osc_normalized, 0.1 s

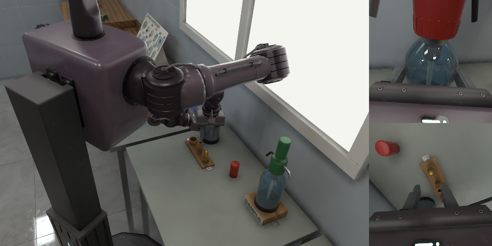R 440 -158 142, -1 0 -100, -60 80 1, 42. L 592 -101 104, 71 -67 -21, -69 -73 0, 87. Base. Camera -394 -595 927, 66 44 -61, 57 -82 2

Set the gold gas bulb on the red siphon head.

[-0.018, -0.008, -0.051, -0.003, 0.003, 0.006, 0.24, 0.000, 0.000, 0.000, 0.000, 0.000, 0.000, -0.31, 0.000, 0.000, 0.000]
